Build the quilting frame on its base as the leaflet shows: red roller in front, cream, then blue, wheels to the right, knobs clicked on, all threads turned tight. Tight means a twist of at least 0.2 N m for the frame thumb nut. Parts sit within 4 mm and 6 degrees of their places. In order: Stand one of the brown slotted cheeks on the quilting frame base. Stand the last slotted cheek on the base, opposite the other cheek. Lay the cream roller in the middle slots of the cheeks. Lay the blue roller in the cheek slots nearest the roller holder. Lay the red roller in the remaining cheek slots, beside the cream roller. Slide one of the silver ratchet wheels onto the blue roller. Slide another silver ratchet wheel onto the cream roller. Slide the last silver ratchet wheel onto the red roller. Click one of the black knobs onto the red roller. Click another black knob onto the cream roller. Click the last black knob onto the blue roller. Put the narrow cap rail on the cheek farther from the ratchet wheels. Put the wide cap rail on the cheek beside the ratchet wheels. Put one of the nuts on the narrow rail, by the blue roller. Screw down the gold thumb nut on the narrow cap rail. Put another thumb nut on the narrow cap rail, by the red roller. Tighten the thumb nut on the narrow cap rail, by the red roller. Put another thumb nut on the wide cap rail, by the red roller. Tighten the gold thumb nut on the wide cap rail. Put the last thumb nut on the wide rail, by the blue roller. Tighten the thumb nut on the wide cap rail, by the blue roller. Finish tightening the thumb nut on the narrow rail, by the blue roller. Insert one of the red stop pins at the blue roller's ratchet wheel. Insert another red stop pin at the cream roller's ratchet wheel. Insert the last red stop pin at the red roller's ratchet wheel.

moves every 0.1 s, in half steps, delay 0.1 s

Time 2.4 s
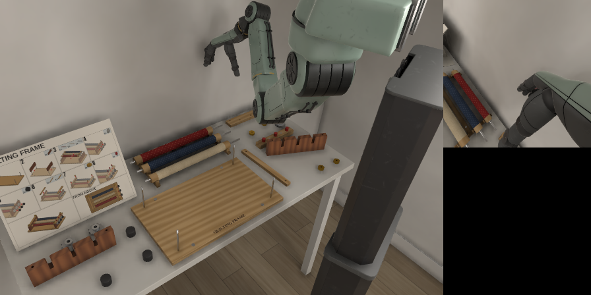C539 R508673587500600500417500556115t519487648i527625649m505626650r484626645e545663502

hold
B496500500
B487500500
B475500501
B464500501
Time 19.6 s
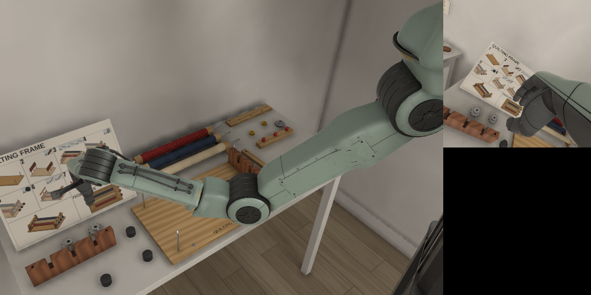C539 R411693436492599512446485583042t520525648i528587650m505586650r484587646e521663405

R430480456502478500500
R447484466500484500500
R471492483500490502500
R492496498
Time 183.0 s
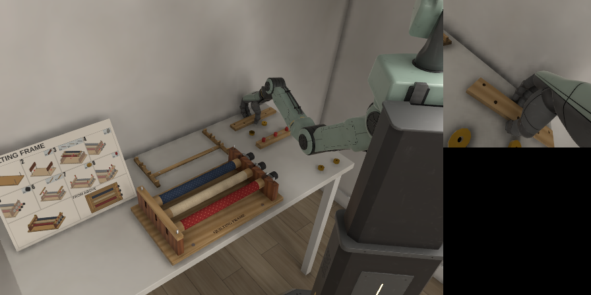C539 R546757626506600506441498581045t519520649i531588650m508580650r487548580e592706520

Rt500501500i500493500m500499500
Ri500493500m500500499
Ri500493500
Ri500493500
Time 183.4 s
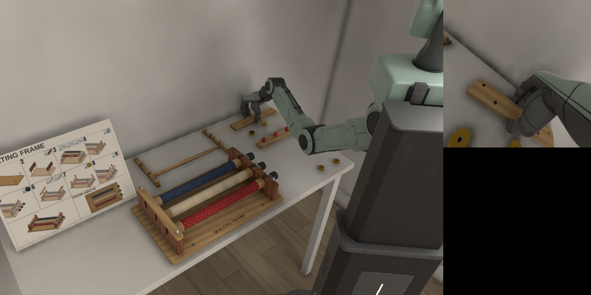C539 R546757626506600506441498581040t519521649i531580651m508579651r487548580e592706520

Ri500492499
Rt501509499i500496499m500496499
Rt502520497i499493497m500492497r500500497
Rt503529494i498489496m499489496r500500496
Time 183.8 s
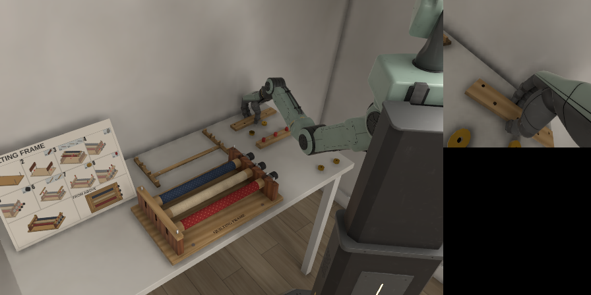C539 R546757626505600507441498581037t519521649i531576651m508578650r487548580e592706520

Rt502529493i498487495m499488495
Rt502529493i498485495m499487495r500500497
Rr500500497
Rr500500497
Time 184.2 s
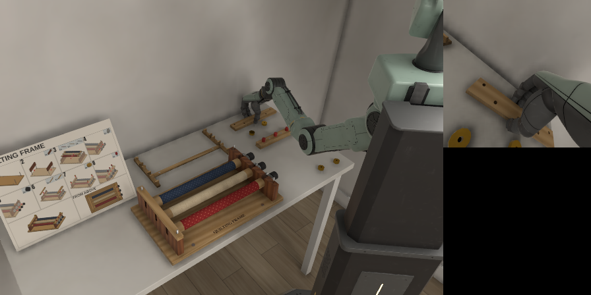C539 R546757626506600506441498581035t519523649i531577650m508578650r487549575e592706520

Rr500501497
Rr500501497
hold
Rr500501497
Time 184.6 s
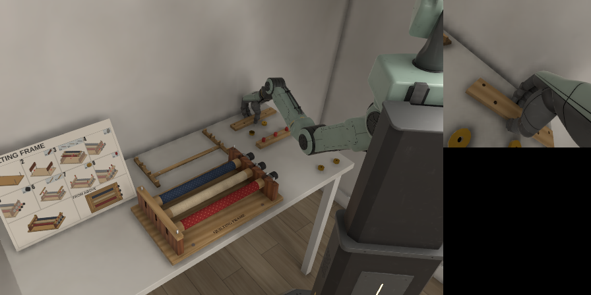C539 R546757626506600506441498581035t519523649i531577650m508578650r487550571e592706520

hold
hold
R500500498r500501498
R500490498e500490498
R500478500e500476500
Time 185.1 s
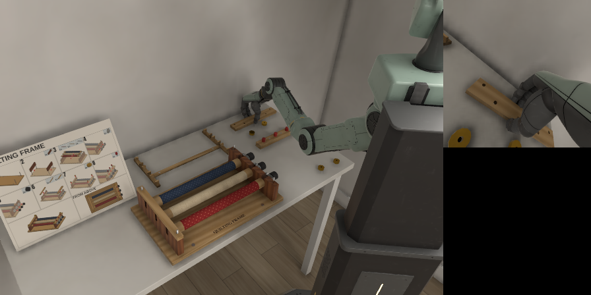C539 R546757626506600506441498581035t519523649i531577650m508578650r487551568e592706520

R500464502e500464502
R502454500e500460502
R500444500e500458502
R500452500e500458500
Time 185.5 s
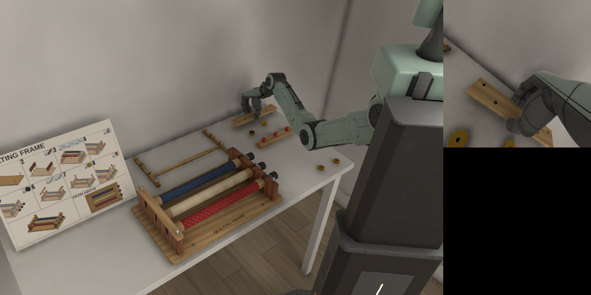C539 R546750626506600506441498581035t519523649i531577650m508578650r487551567e592700520

R500456500e500458500
R500458500e500458500
R500458500e500458500
R500458500e500458500
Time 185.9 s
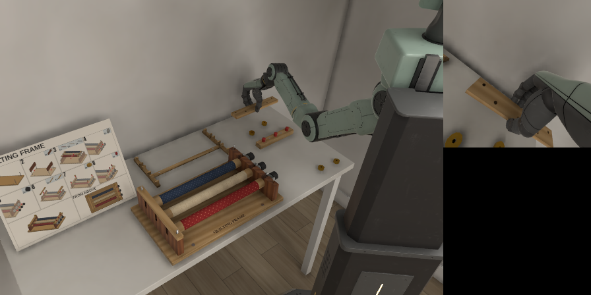C539 R546739626506600506441498581035t519523649i531577650m508578650r487551567e592690520

R500460500e500460500
R500460500e500462500
R500462500e500462500
R500462500e500462500
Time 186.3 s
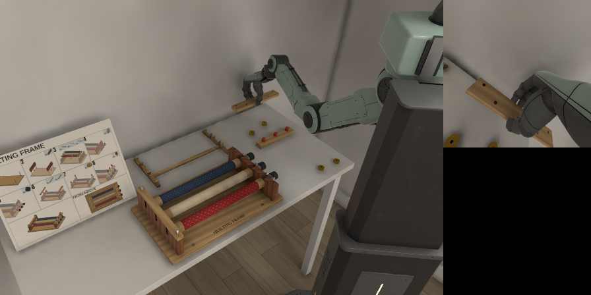C539 R546729626506600506441498581035t519523649i531577650m508578650r487551567e592679520

R500462500e500462500
R500462498e500462500
R500462498e500460498
R500460500e500458500
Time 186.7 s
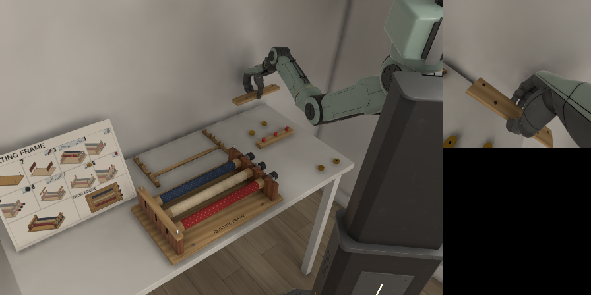C539 R546721626506600506441498581035t519523649i531577650m508578650r487551567e592671520

R500458500t504529493e500458500
R502464500e500460500
R502476500e500464498
R500488500
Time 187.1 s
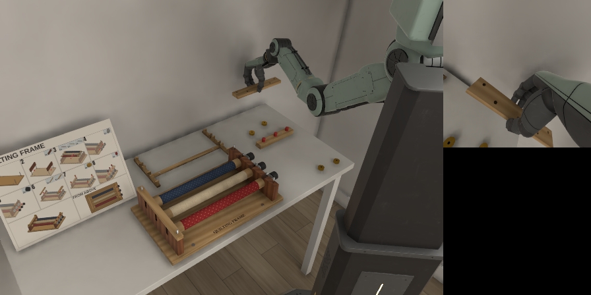C539 R546713626506600506441498581035t520523649i532577650m508578650r487551567e592664520

hold
hold
hold
hold
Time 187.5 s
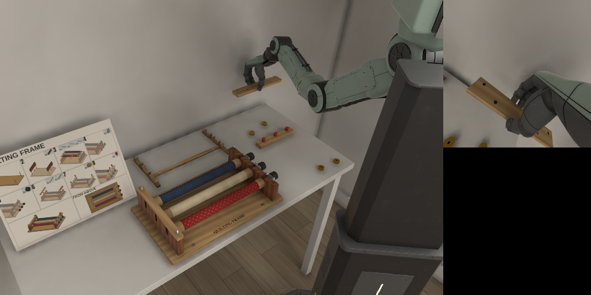C539 R546712626506600506441498581035t520523649i532577650m508578650r487551567e592661520

R499498476500490500500
R498500450500480500500
R500502428500474500500
R497502416500468500500
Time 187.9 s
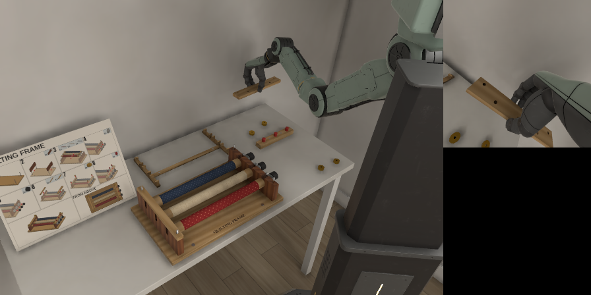C539 R545712621505600507435498576035t520523649i532577650m508578650r487551567e593665516

R497504408500464500500
R497504406498462500500
R497506406498462500500
R497506406498464500500
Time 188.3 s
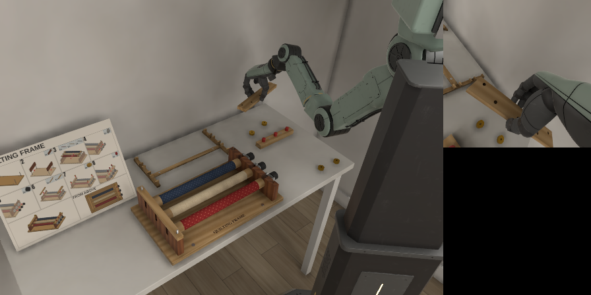C539 R545713602503599509418497557035t520523649i532577650m508578650r487551567e597676504

R497504404498464500500
R495504404498462500500
R495506406496462498500
R497506406496462498500
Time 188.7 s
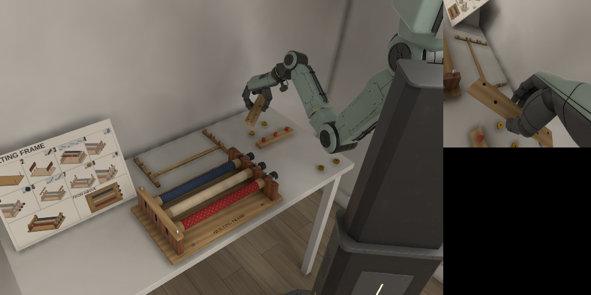C539 R544714578500599511404497529035t520523649i532577650m508578650r487551567e601684490

R497504406498462500500
R497504406498464500500t502529493
R497504406496462500500
R497506406496462500500
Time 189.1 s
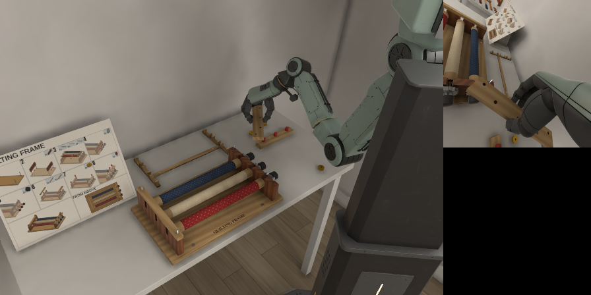C539 R543715560498599511400498505035t520523649i532577650m508578650r487551567e603687482

R497506406498464500500
R497506406498462500500
R495504406496462500500
R495504408496464498500
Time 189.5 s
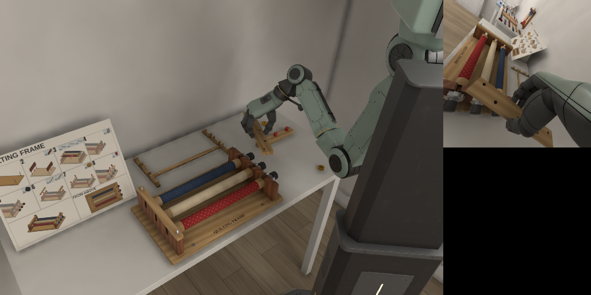C539 R543716540495599509403498476035t520523649i532577650m508578650r487551567e605690473

R497508412498464498500
R497512420498466500500
R498522446498470500500
R499530472498478500500
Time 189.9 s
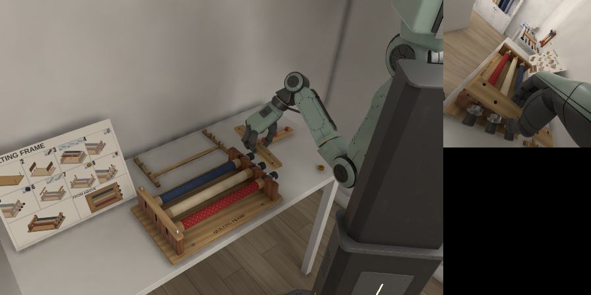C539 R542718521494600508412498452035t520523649i532577650m508578650r487551567e607691465

R500526490496488500500
R500518498498494500500
hold
R500502500
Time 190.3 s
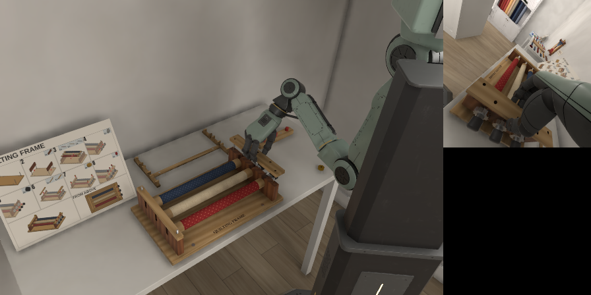C539 R542723517493600506418498442035t520523649i532577650m508578650r487551567e607692464

hold
hold
R500506500
R500514498504500502500
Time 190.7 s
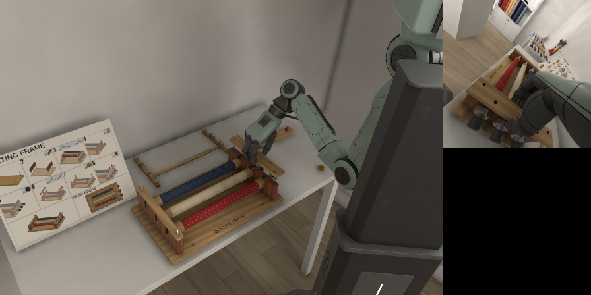C539 R542723517493600506419498442035t520523649i532577650m508578650r487551567e607692464

R502516498
R502514498
R500512500
R500510500
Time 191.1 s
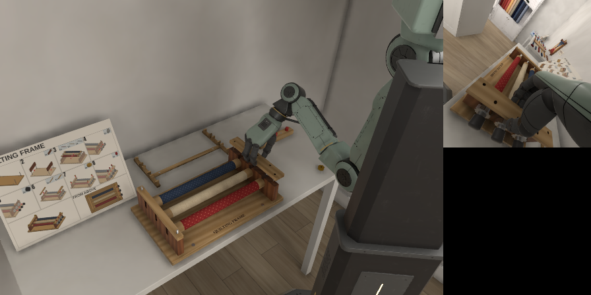C539 R542727517492599507419498442035t520523649i532577650m508578650r487551567e608692462

R500506500
hold
hold
hold
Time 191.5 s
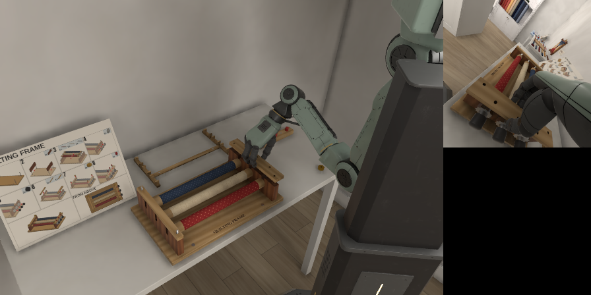C539 R542728517492599507419498442035t520523649i532577650m508578650r487551567e609692462

hold
R500510502
R500520500
R500524500
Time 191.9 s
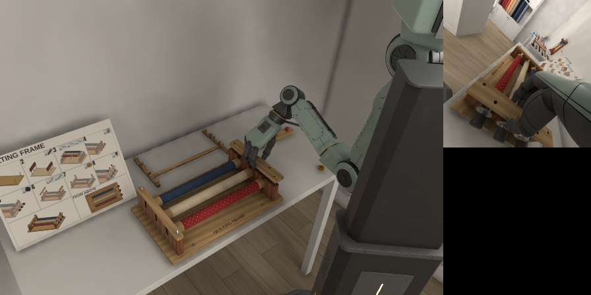C539 R542730517492599507419498442035t520523649i532577650m508578650r487551567e609692462

R500522500
hold
R500502498
hold
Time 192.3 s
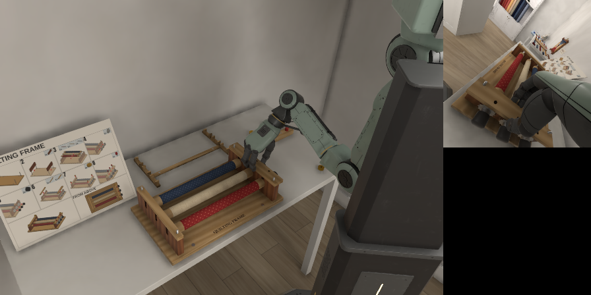C539 R542733517492599507419498442035t520523649i532577650m508578650r487551567e609692461

hold
R500502500t501522495i498489497m500490496
Rt500507499i499496499m500496499
Rt500499500i500501500m500501500
hold
Ri500501500m500501500
Rt500499500i500501500m500501500
Rt500498500i500503500m500503500
Rt500495500i500509500m500509500r500499504
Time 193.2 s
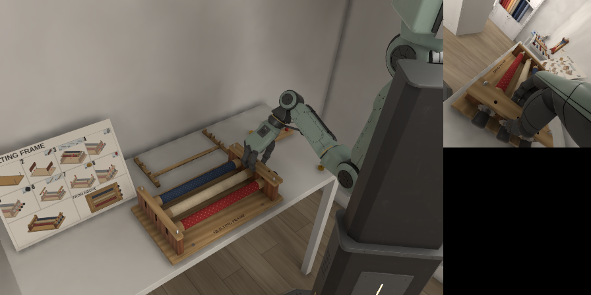C539 R542734517492599508419498442040t519520649i531579650m509580650r487551567e609692461

Rt500493500i500514500m500513500r500497507
Rt500493500i499514500m500513500r500498509
Rt500496500r500499507
Rt501500500r500500505
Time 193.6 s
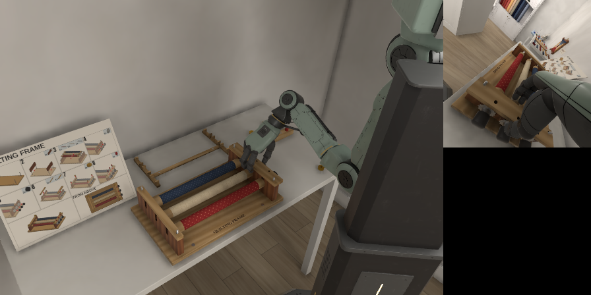C539 R542734517492599508419498442059t519514649i531592650m509592650r487549574e609692461

R500496500t500502500r500500503
R500478500500502500500t500503500r500500502
R500458504500504500500t500503500
R501452524498514500500
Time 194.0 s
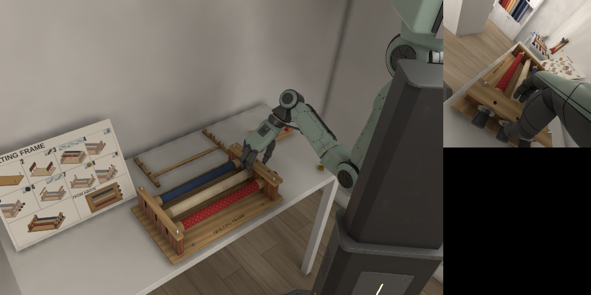C539 R542732517492599508418498442062t520515649i531596650m509596650r487549579e609692461

R504456548498524498500
R505470578496530498500
R503486598496532498500
R504494608498532498500
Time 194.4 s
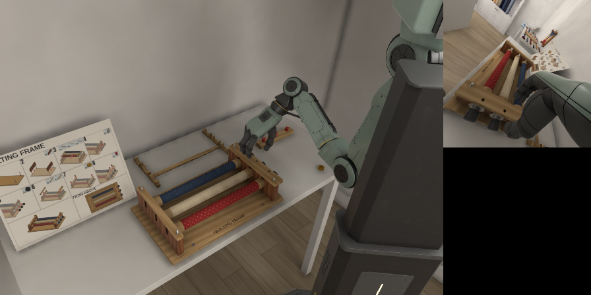C539 R542723527494600507410498456060t520516649i531596650m509596650r487549579e607691467

R506496608498532498500
R506500608498534498500
R506508608498534500500
R506516606500534500500
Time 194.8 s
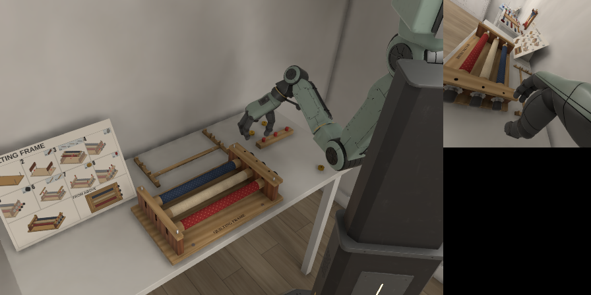C539 R543722554497600504401498483060t520516649i531596650m509596650r487549579e603686485

R506524606500534500500
R506530604498534500500
R503536600500532500500
R505538598500532500500
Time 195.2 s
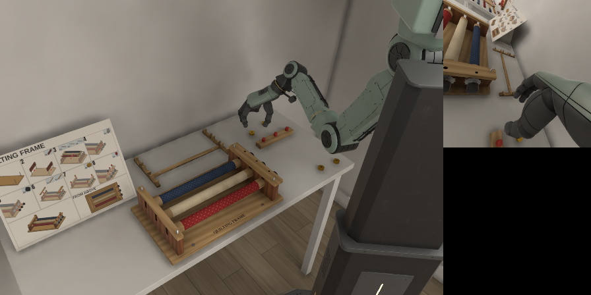C539 R544727574498600502400498506060t520516649i530596650m509596650r487549579e601681495

R505538592500532500500
R503532578502526500500
R502524560502520500500
R503512532502512500500
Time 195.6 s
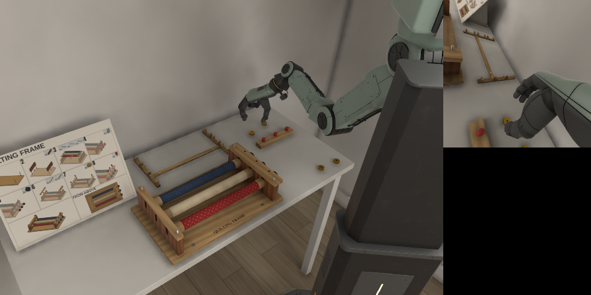C539 R545735594498600500404499528060t520516649i530596650m509596650r487549579e599673508

R500504510
R500502498
hold
hold
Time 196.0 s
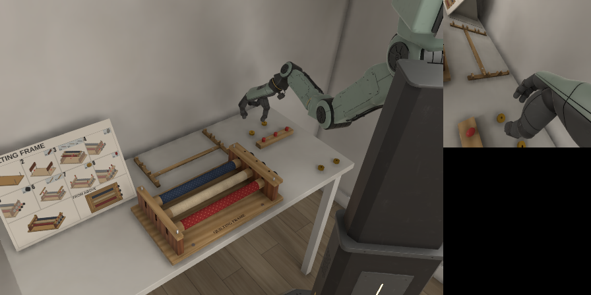C539 R545736598499600500406498533060t520516649i530596650m509596650r487549579e599671510

hold
R500506500
R500518500e500516500
R500534500e500534500
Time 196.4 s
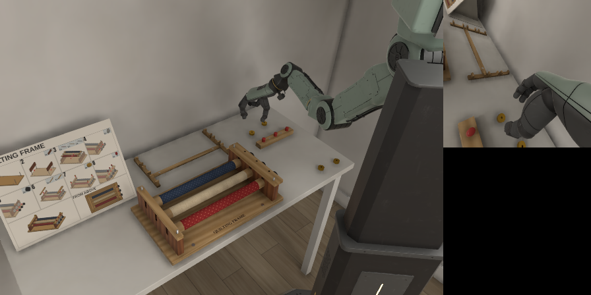C539 R545737598499600501406498533060t520516649i530596650m509596650r487549579e599673510

R500544500e500544500
R500542500e500544500
R500532500e500538500
R500516500e500522500
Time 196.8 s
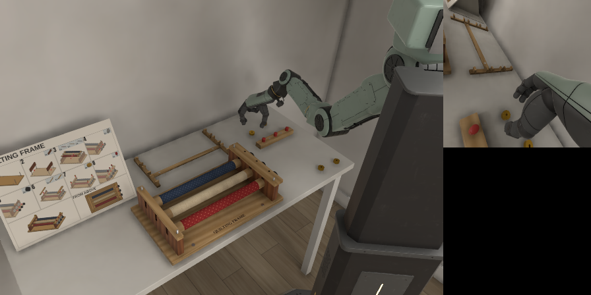C539 R545747598499600501406498533060t520516649i530596650m509596650r487549579e599682510

hold
hold
hold
hold
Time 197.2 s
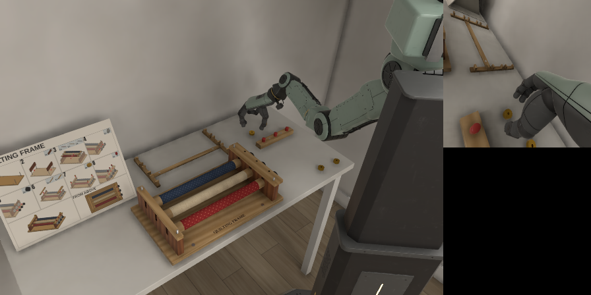C539 R545748598499600501406498533060t520516649i530596650m509596650r487549579e599683510

Rt500502500i500497500m500497500
Rt500506500i500494500m500494500
Rt500509500i500491500m500491500
Rt500510500i500494500m500495500
Rt500504500i500494500m500494500
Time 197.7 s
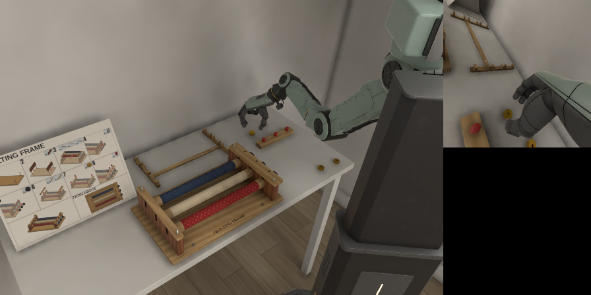C539 R545748598499600501406498533050t520521649i530590650m509590650r487549579e599683510

Rt500504500i500496500
Rt500503499i500496499m500497499
Rt499500500i500499500m500499500
R500506498t500501500
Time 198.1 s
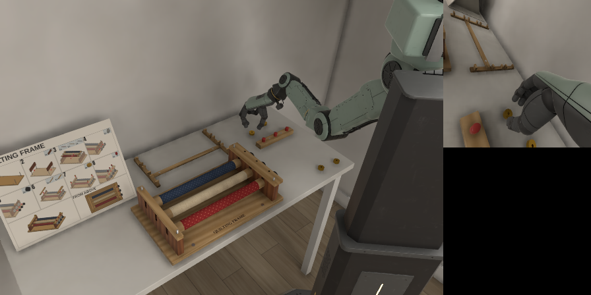C539 R545748598499600501406498533036t520528649i530583650m508584650r487549579e599683510

R500522498
R500536500t500501500
R500540500
R500536500
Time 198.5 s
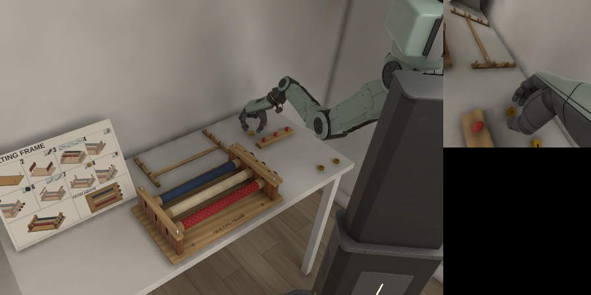C539 R545754598499600501406498533037t520528649i531584650m508584650r487549579e599682511

R500518500
hold
hold
Rt500501500i500498500m500499500
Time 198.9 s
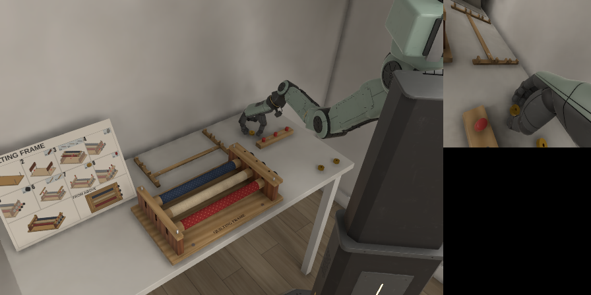C539 R545757598499600501406498533037t519528649i531584650m508584650r487549579e598681511

Rt500504500i500495500m500495500
R500502500t500505500i500494500m500494500
Rt500505500i500494500m500494500
Rt500505500i500494500m500494500
Rt500505500i500494500m500494500
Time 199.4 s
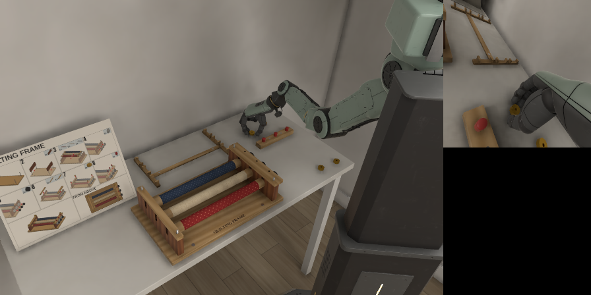C539 R545757598499600501406498533027t519532649i531578650m508579650r487549579e598682511

Rt500505500i500494500m500494500
Rt500505500i500493500m500494500
Rt500503499i500498499m500498499
Rt501513496i499494497m499495497r500500498
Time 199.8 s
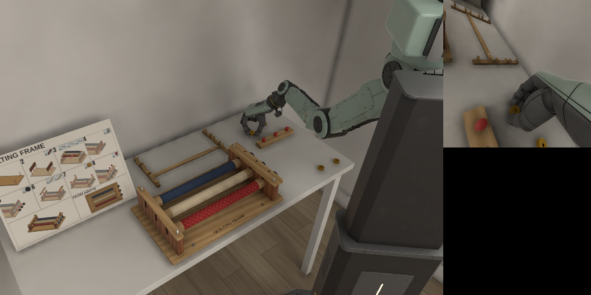C539 R545757598499600501406499533019t520535649i531572651m509573651r487549579e598681511

Rt502522493i498491496m499491495r500500496
Rt502527491i498488496m499488495
R500500500r500500497
R498484498i498488496r500500497
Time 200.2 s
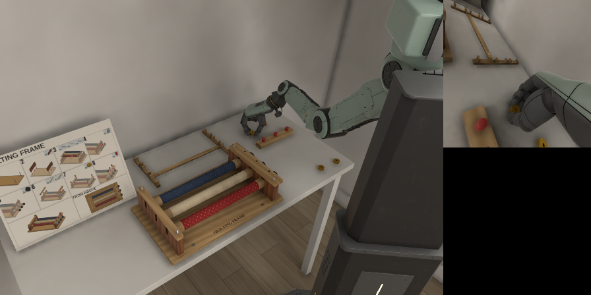C539 R545757598499600501406499533015t520538648i531571650m508572650r487549576e598682511

R496460496500498502500r500500497
R479452479500492500500m499488494r500501497
R456458451500490500500r500501497
R440468432498488500500
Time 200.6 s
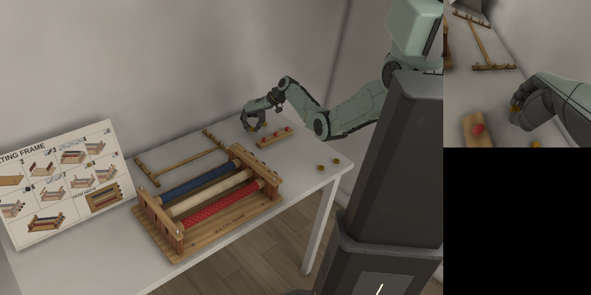C539 R543750596498600501405498530014t520538648i531571650m508572650r487549573e598683509

R431476422498486500500r500501497
R427480420500486500500
R427480420500486500500
R429478420498486500500r500501498
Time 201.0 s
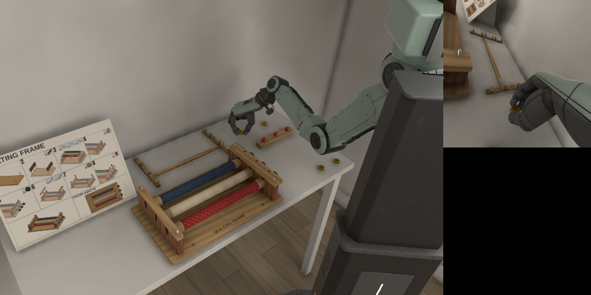C539 R529744580498600501402498521013t520538648i531570650m507572650r487550569e594689499

R429480420498488502500
R429480422498488502500
R429480422498486500500
R429478422498486500500
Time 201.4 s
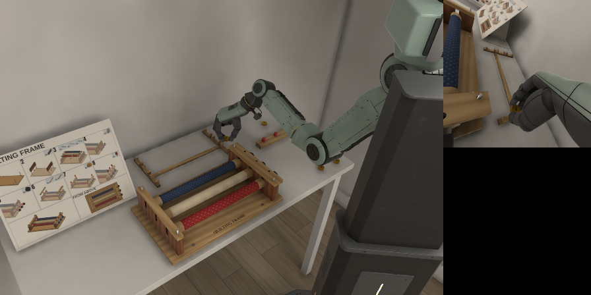C539 R513739562498600501401498512014t520538648i531570650m507572649r487551567e590692490

R429478420498488500500
R429478420500488502500
R429478420500486502500
R431480420498486500500
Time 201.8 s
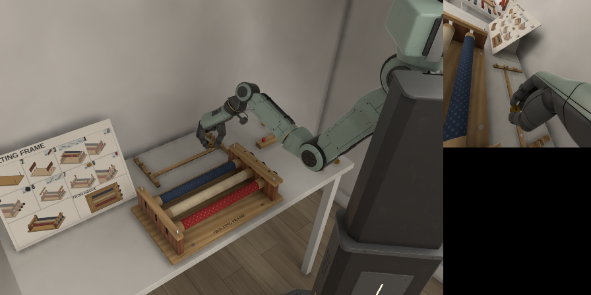C539 R497735544498600501400498502014t520538648i531570650m507572649r487551567e585693485

R429478422498488500500
R429478422498488502500t500523492i497488496m501488495
R429478422500486502500
R429480420500486502500
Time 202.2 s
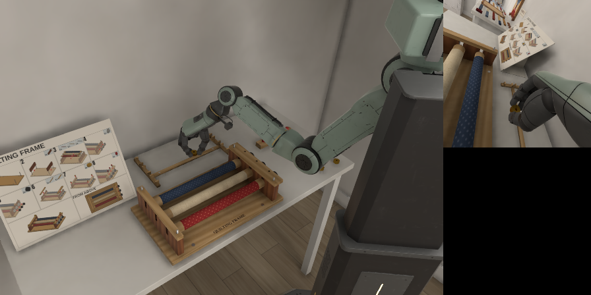C539 R480729525498600500400498490014t520538648i531570650m508572650r487551567e575691480

R429478420498488502500
R429476422498488500500
R431478422500486500500
R431478422500486502500
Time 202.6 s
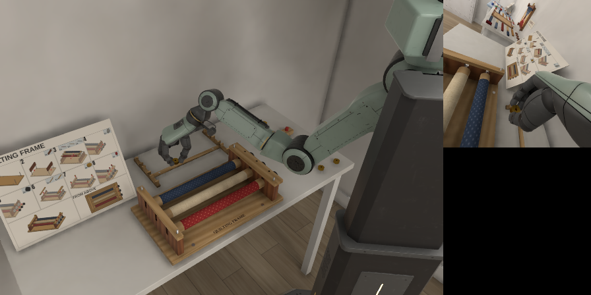C539 R466725509498600500402498482014t519538648i531570650m508572650r487551567e568688477

R429478420498488502500
R431478422498488502500
R433480426500488502500
R448496440500488502500
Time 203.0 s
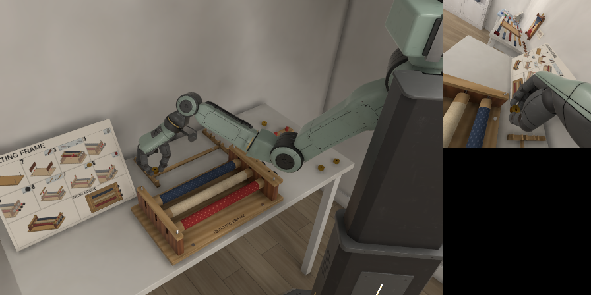C539 R451721491498600499404498472014t519538648i531570650m508572650r487551567e557682473

R465516461500490502500
R483524481
R496520494498498502500
R502512500
